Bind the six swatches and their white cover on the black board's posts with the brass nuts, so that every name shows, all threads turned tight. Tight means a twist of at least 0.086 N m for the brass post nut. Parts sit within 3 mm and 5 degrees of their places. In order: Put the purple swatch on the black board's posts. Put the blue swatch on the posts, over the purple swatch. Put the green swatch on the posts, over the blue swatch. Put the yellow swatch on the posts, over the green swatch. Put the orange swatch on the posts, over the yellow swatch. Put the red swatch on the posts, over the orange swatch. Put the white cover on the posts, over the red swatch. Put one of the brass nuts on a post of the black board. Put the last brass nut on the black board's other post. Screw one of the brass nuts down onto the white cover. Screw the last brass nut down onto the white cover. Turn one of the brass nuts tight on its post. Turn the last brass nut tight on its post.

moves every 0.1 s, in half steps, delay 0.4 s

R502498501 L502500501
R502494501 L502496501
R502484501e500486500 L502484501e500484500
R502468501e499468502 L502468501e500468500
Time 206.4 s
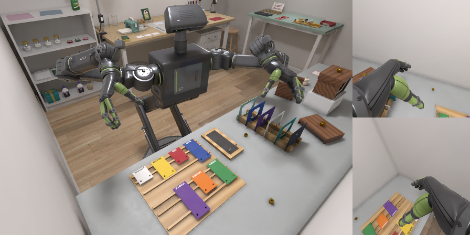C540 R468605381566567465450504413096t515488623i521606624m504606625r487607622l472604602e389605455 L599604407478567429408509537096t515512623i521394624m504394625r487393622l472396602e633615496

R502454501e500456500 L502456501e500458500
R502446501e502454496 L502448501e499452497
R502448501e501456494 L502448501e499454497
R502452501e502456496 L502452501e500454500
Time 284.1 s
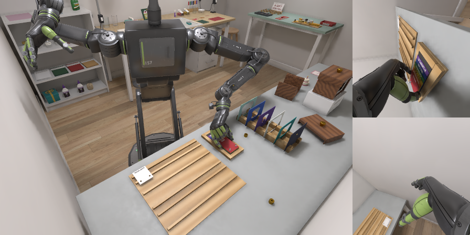C540 R404573414557564448429507430096t515488623i521606624m504606625r487607622l472604602e349576506 L560667411546566440579500561039t515490624i515416626m506457571r490460563l479460557e610612504

L404494456l500501501
L398502453
L397502455e431542402
L399500456e425532408
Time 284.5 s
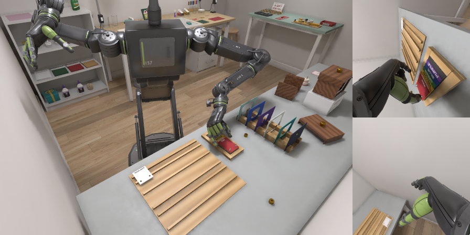C540 R404573414557564448429507430096t515488623i521606624m504606625r487607622l472604602e349576506 L554661409546566440579500561048t515496624i515410626m506457573r491460565l479460558e609612498

L399500456502500501500e420528415
L398502457e414526423
L400502458e412520431
L399500456e406514437
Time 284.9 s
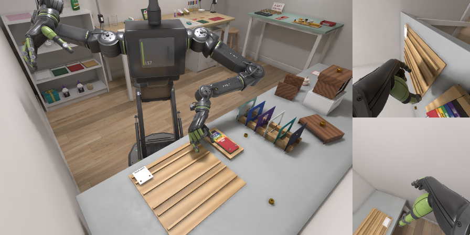C540 R404573414557564448429507430096t515488623i521606624m504606625r487607622l472604602e349576506 L533661399546566441579500561048t515497624i515410626m506457574r491460566l478461559e597622477

L399500456e405512445
L401500456e404506451
L400502458e400502458
L400502458e397496464
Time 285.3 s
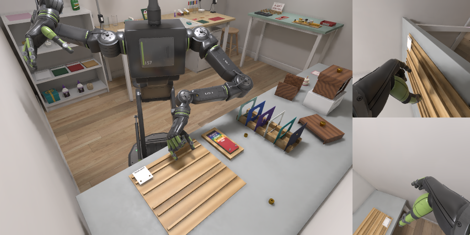C540 R404573414557564448429507430096t515488623i521606624m504606625r487607622l472604602e349576506 L511661389546567441579499561048t515497624i515410626m506457574r491460566l478461559e578627460

L405504458
L430514469
L459522479e453496492
L485516490e480492495
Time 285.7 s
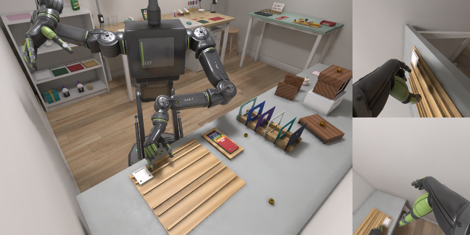C540 R404573414557564448429507430096t515488623i521606624m504606625r487607622l472604602e349576506 L489662379546567442579499561048t515497624i515410626m506457574r491460566l478461559e557629449

L497504496
hold
hold
hold
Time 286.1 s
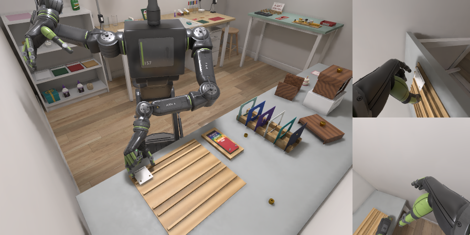C540 R403573414557564448429507430096t515488623i521606624m504606625r487607622l472604602e349576506 L473665372546567442579499561048t515496624i515410626m506457574r491460566l478461559e540628445

hold
hold
L504496502
hold
L503496504
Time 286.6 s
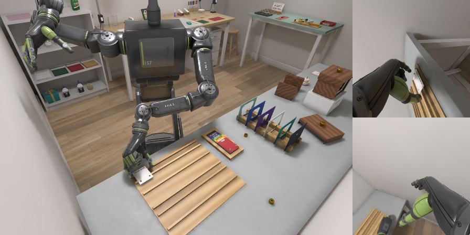C540 R404573414557564448429507430096t515488623i521606624m504606625r487607622l472604602e349576506 L472666372546567441579500561048t515496624i515410626m506457574r491460566l478461559e539627445

hold
hold
hold
L502512501t500495500i500504500
L502522501
